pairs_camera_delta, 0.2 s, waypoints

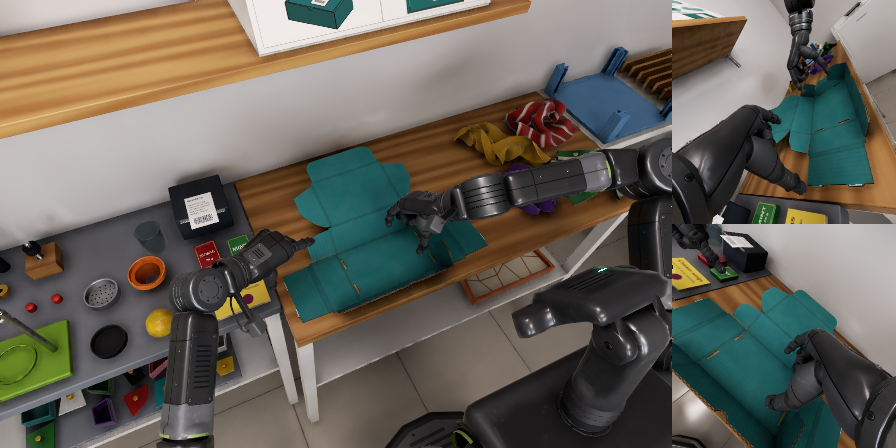R 145 24 903, -15 66 73, -65 -62 43, 52, tips 15 1 124, 15 92 126, 6 44 75, -10 41 66, -21 39 60. L -87 77 840, 25 22 94, -65 76 -1, 71, tips 15 12 123, 15 -105 124, 6 -44 75, -10 -40 66, -22 -39 60. Base. Camera 833, 1 -59 -81

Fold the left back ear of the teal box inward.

R: position x=+1 y=+16 z=+23 rotation rx=-0.3 ry=-0.4 rz=+0.4 grip=+1 thumb thumb_x=+0 thumb_y=+0 thumb_z=+0 index index_x=+0 index_y=+0 index_z=+0 middle middle_x=+0 middle_y=+0 middle_z=-1 ring ring_x=+0 ring_y=+0 ring_z=-1 little little_x=+0 little_y=+0 little_z=-1 | L: position x=+0 y=+0 z=+26 rotation rx=-7.4 ry=+1.5 rz=-10.4 grip=-8 thumb thumb_x=+0 thumb_y=-4 thumb_z=+1 index index_x=-1 index_y=+8 index_z=+2 middle middle_x=+0 middle_y=+0 middle_z=+0 ring ring_x=+0 ring_y=+0 ring_z=-2 little little_x=+1 little_y=+0 little_z=+0 | base forward=+0 left=+0 turn_left=+0.0
